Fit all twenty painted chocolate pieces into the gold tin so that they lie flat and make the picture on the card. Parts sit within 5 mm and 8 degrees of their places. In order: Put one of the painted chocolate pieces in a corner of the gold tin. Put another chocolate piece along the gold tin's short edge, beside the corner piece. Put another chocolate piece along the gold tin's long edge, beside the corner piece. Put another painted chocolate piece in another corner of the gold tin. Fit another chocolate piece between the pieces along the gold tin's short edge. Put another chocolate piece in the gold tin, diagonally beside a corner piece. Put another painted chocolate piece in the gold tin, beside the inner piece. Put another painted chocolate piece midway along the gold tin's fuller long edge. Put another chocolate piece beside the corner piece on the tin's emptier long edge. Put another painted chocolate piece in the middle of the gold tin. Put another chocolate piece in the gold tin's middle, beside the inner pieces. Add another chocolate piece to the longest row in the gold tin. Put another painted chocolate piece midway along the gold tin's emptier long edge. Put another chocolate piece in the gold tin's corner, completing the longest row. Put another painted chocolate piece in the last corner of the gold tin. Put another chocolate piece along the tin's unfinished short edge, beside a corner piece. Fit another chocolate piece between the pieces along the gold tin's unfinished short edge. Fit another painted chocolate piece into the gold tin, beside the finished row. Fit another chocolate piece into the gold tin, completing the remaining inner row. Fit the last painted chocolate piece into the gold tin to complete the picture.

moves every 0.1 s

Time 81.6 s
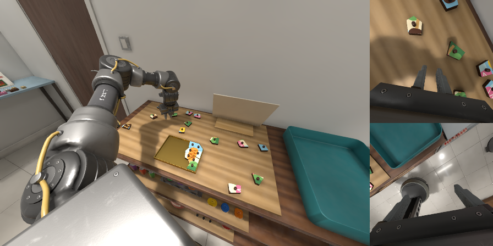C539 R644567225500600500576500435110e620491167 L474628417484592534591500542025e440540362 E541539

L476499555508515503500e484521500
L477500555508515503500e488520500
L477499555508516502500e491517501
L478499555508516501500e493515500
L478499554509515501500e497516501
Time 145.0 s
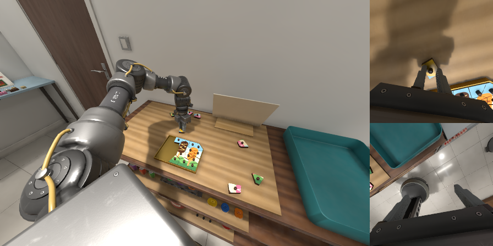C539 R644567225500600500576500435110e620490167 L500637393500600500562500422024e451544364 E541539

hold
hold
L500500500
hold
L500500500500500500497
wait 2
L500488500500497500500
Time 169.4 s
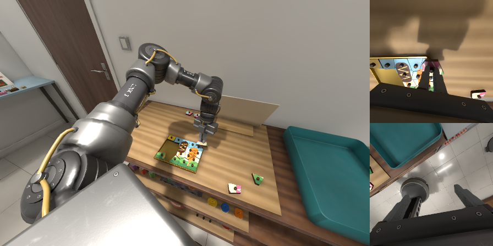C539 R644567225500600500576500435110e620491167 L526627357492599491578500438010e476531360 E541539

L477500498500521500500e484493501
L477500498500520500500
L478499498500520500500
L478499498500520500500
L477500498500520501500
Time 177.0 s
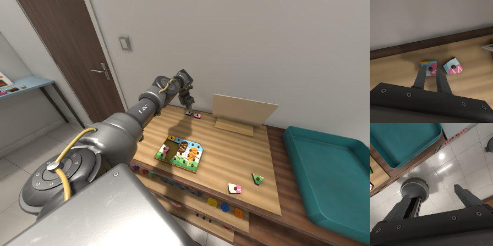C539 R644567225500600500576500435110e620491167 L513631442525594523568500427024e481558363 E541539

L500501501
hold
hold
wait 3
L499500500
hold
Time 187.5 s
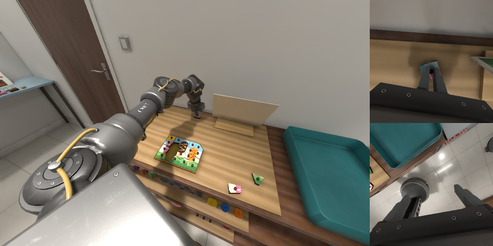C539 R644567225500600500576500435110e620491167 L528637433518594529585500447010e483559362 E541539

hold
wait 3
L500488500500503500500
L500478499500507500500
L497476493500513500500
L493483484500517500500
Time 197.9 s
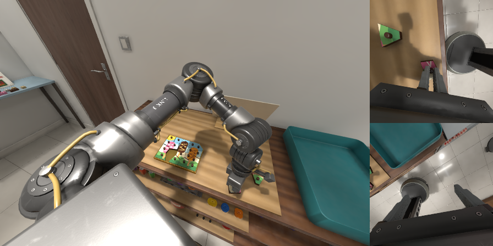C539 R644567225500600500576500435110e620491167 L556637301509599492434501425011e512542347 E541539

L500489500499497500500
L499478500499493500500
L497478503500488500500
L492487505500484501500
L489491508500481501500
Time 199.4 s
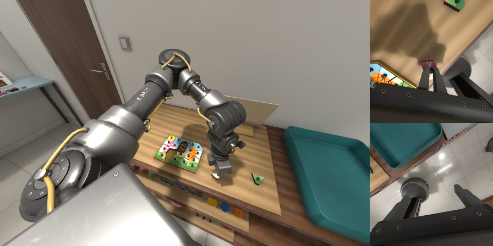C539 R644567225500600500576500435110e620491167 L539627314512599502513500401011e494534355 E541539

L482500513500479500500e483497507
L482500514500479500500e484496505
L482500514500480500500e484495504
L484499514500480500500e483496505
L483500514500480501500
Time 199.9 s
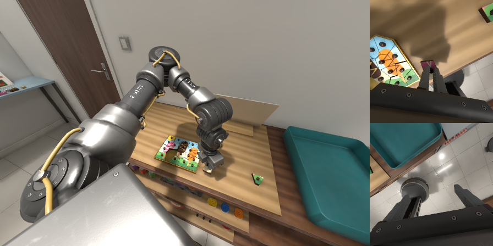C539 R644567225500600500576500435110e620491167 L530627321511599506547500412011e485532358 E541539

L483500515500479501500
L484500515500480500500
L484500516500480500500
L484500516501479500500
L484500515501479500500
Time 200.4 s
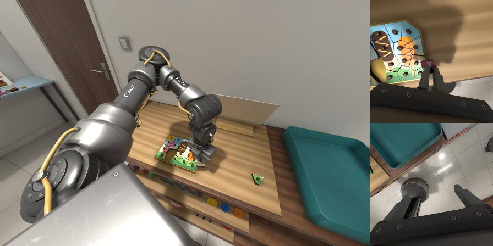C539 R644567225500600500576500435110e620491167 L522627329508599509575500434011e477533360 E541539

L484499515500480500500
L483499515500480500500
L483500514500479500500
L482500513500479500500
L482500513500480501500e482497502
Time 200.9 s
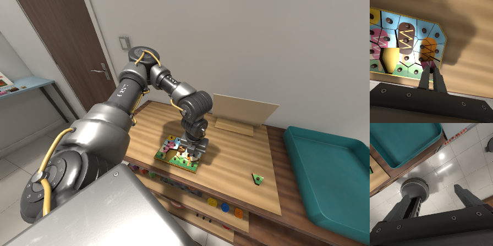C539 R644567225500600500576500435110e620491167 L514627336505599511593500464011e467533362 E541539

L481500513500480501500e482497501
L482500512500480500500e482499501
L481500511500479500500e481501501
L480500511500479500500e480502501
L480500510500479500500e481501500
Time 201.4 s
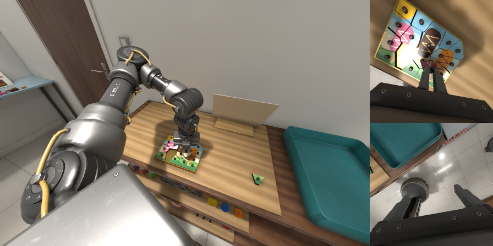C539 R644567225500600500576500435110e620491167 L504627342500599512600500499011e458533362 E541539

L480500510500480500500
L480501509500480500500
L480501508500479501500
L479502507501479501500
L479502507501479500500
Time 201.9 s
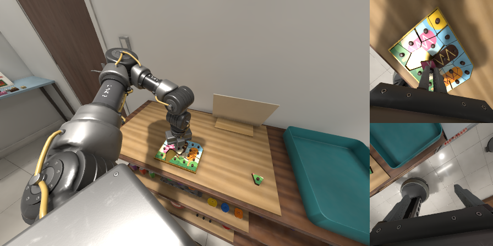C539 R644567225500600500576500435110e620491167 L494628346496599512594500534011e448534362 E541539

L482502507500480500500
L485502507500480500500
L489501505500482500500
L492501503500485500500
L495502502500491500500
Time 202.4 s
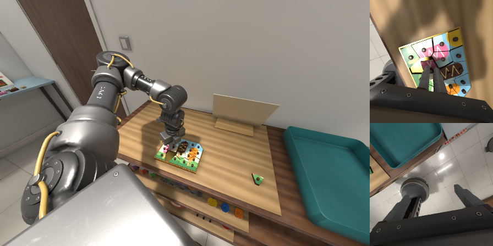C539 R644567225500600500576500435110e620491167 L487629349493599510579500562011e441536362 E541539

L498504501
hold
hold
hold
hold
L500505500e502499500
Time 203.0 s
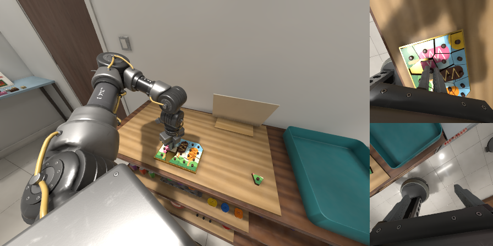C539 R644567225500600500576500435110e620491167 L487630350492599510577500564011e441537362 E541539

L499510500
L499512500
L500511500
L501509501
L501508501
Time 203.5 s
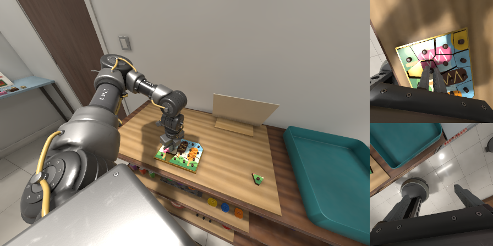C539 R644567225500600500576500435110e620490167 L487634350492599509577500564011e442539362 E541539

hold
L500502500
hold
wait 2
L500500500500500500514
hold
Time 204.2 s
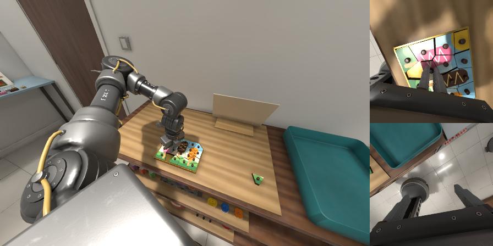C539 R644567225500600500576500435110e620490167 L487636350492599510577500564016e443540363 E541539

hold
hold
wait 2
L500491500499504499500
L502483499498507499500
L513481495497511498500
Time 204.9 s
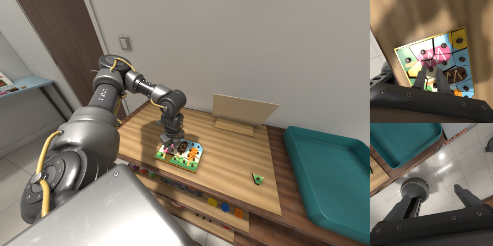C539 R644567225500600500576500435110e620490167 L487633350494599509580500560025e441538362 E541539

L526487489497514498500
L543492484496517498500
L553496480495518498500e550490502
L558498478495518498500
L557499477495517498500
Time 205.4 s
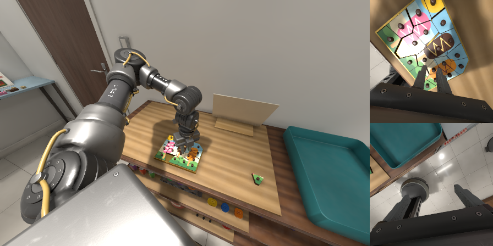C539 R644567225500600500576500435110e620490167 L507629342498600503593501536025e458534362 E541539

L557500476495518498500
L558500476494518498500
L558500477494518498500
L558500477495518499500e553501486
L556499477495518499500e552499482
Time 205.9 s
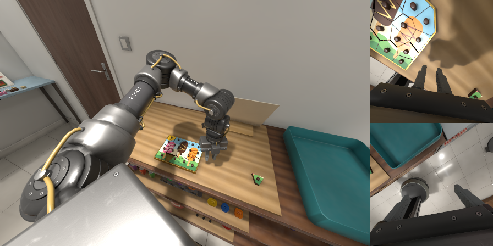C539 R644567225500600500576500435110e620491167 L536629330500600494600501506025e486535358 E541539

L556499477495517500500e552500479
L556500477495517500500e551502476
L556500477495518500500e552503472
L556500477495518500500e552503467
L555500478495518500500
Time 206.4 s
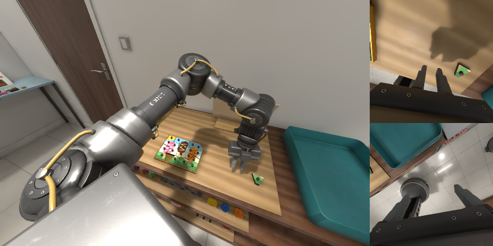C539 R644567225500600500576500435110e620491167 L564629319496599485597501475025e512536345 E541539

L549502480495518501500
L542503483495517501500
L531503487496515501500
L522503491497513501500
L512503495498508501500
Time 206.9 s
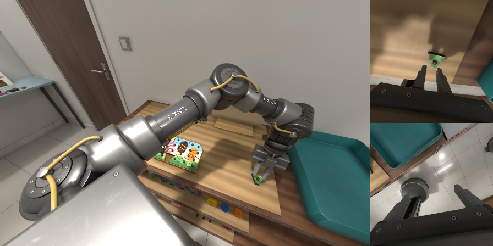C539 R644567225500600500576500435110e620491167 L583630311488597480586500450025e531539327 E541539

L504504498
hold
L499501501
hold
hold
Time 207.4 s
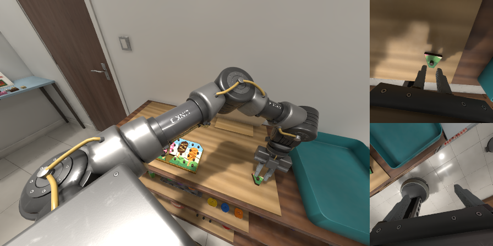C539 R644567225500600500576500435110e620491167 L584631311487597479585500447025e533540324 E541539

L500506501
L499512503
L499515503
L500512502
L500508500
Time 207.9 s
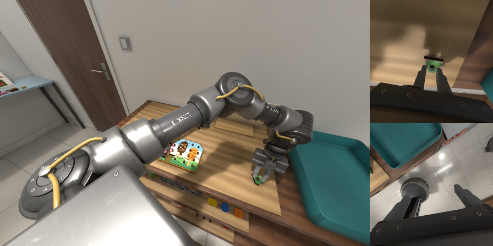C539 R644567225500600500576500435110e620491167 L584636311487597479585500447025e534544325 E541539

hold
L499502499
L500501500
L500501500500500500484
hold
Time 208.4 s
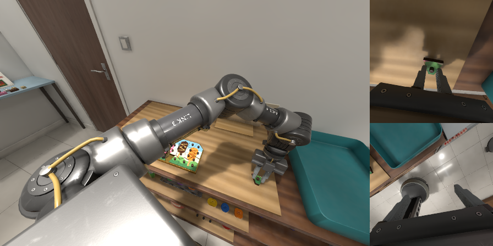C539 R644567225500600500576500435110e620491167 L584637311487597479585500447025e534544325 E541539

hold
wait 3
L500499500500500500497
hold
hold
hold
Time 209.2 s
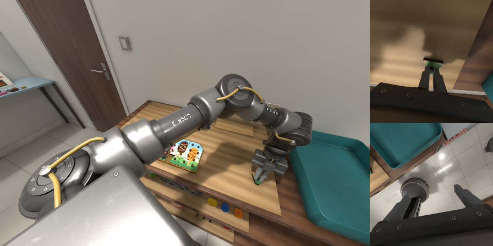C539 R644567225500600500576500435110e620491167 L584637311487597479585500447010e534544325 E541539

L500488500500497500500
L498478501500494500500
L489475504500494500500
L477480506
L463487510500499500500
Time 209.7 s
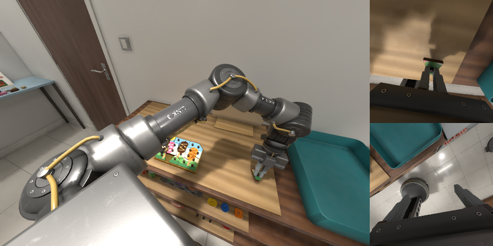C539 R644567225500600500576500435110e620491167 L580629313488597479588500453010e529539330 E541539

L452492514500499500500e458485538
L447496515e454491539
L446498515499499500500e454494535
L446499514e453496532
L446500515500499501500e453496528
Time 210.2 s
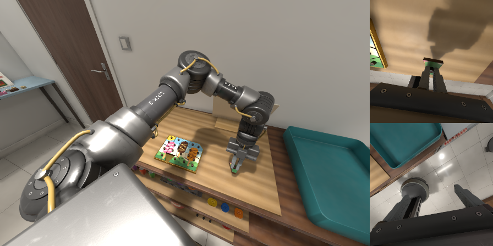C539 R644567225500600500576500435110e620491167 L555627319490597478589499454010e507534348 E541539

L446500515500499501500e452497525
L446500515e451497522
L446500515500499500500e450497519
L446500515
L446500515500499501500
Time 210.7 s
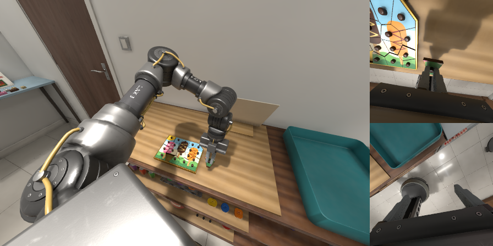C539 R644567225500600500576500435110e620491167 L528627327490597479590500456010e482533359 E541539

L446500514499499501500
L446499515
L446500515500499500500
L446500515e445501500
L447501514500499501500e445502498
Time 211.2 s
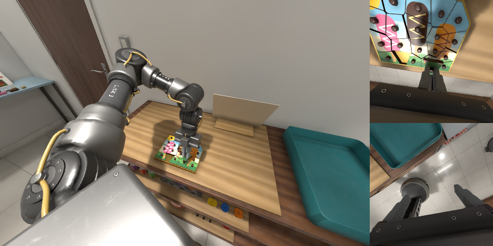C539 R644567225500600500576500435110e620491167 L502627334490597478590499457010e454534362 E541539

L453502512500498501500e451504496
L460503511
L470503509
L479503506
L489503503
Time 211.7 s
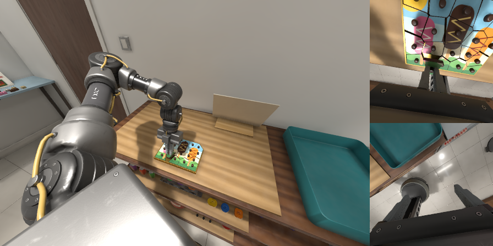C539 R644567225500600500576500435110e620491167 L484628339490597478591500459010e434537360 E541539

L496504501
hold
L500501500
hold
hold
L500505500500499500500
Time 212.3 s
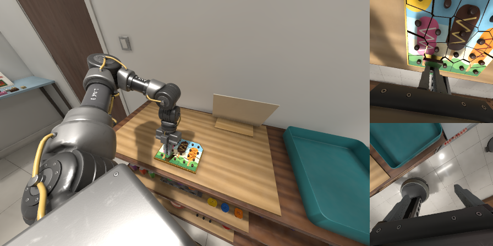C539 R644567225500600500576500435110e620491167 L482629340490597478591500459010e434538360 E541539

L500510500
L500513500
L500511500
L500510500
L500507500
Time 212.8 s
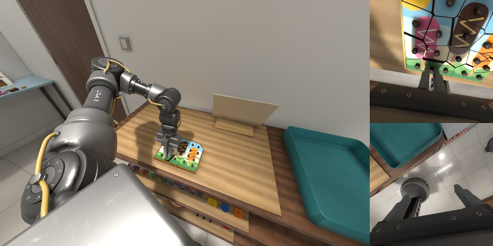C539 R644567225500600500576500435110e620491167 L482635340490597478592500460010e435541361 E541539

L500505499
hold
hold
hold
L500500500500500500514
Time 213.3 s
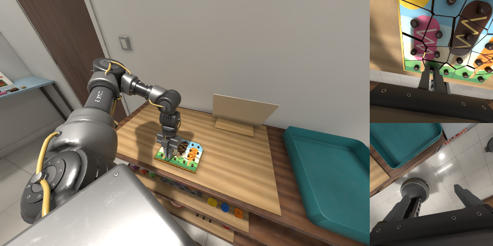C539 R644567225500600500576500435110e620491167 L482636340490597478592500460010e435542361 E541539

hold
hold
hold
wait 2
L500489501503500498500
L500479503506500497500
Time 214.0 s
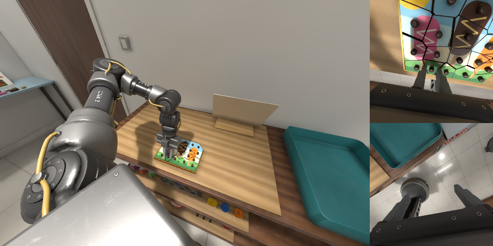C539 R644567225500600500576500435110e620491166 L482635340491597479592500460024e434541361 E541539

L494473507506500498500e483484492
L485473513503500499540e476486489
L474474523502500499540
L466476530502500499540
L464477530502500499540e461500482
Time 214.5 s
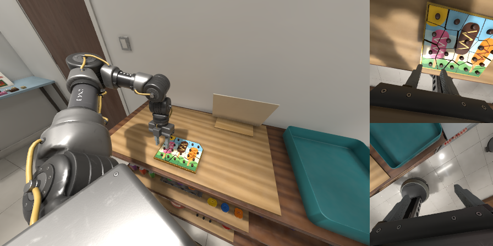C539 R644567225500600500576500435110e620491167 L473622348494599486592500460052e419536355 E541539

L469478526502500500540e471493484
L477481520502500500540e481487486
L485486514502500500529e489489490
L491493508e494492494
hold
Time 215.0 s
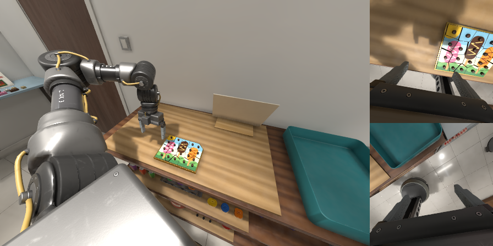C539 R644567225500600500576500435110e620491167 L463614357496599488592499460110e409533349 E541539

L499500501
hold
hold
hold
hold
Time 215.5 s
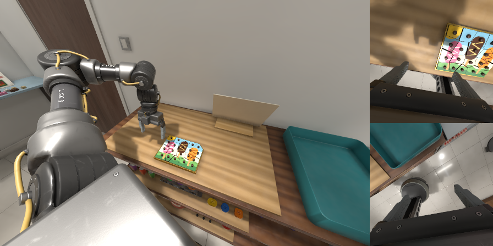C539 R644567225500600500576500435110e620491167 L463614357495599488592500460110e410533349 E541539

hold
hold
hold
hold
hold
